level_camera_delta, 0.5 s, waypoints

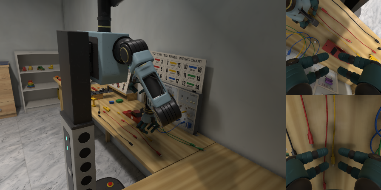R 54 560 985, -2 100 3, 84 1 54, 19, tips 19 -18 109, 19 18 109, -19 17 109, -19 -18 109. L -12 375 1153, 0 100 0, -95 0 32, 18, tips 19 17 109, 19 -17 109, -19 -17 109, -19 17 109. Base. Camera 593, 2 31 95, 100 -5 0

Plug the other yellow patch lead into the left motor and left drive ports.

R500536500500503500494t500500500i500499500m500499500r500501500 L500500500500501500499t500500500i500499500m500500500r500500500 B500499500
